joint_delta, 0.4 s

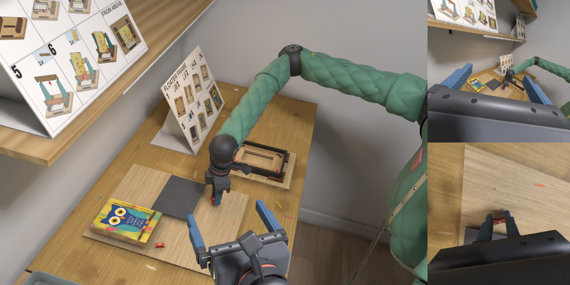R joints 84 32 -102 109 -100 77 -130, 685 -21 39, 0 0 -100, -49 87 0, 25. L joints 24 40 37 123 -72 85 -14, 569 485 508, 56 -83 -7, -82 -56 6, 110. Torso joints 671. Base. Camera 504 957 1008, 17 -78 -60, -95 -28 10

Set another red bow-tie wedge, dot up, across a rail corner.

R528562519542530525590475 L499499500501499500499500 B500500500
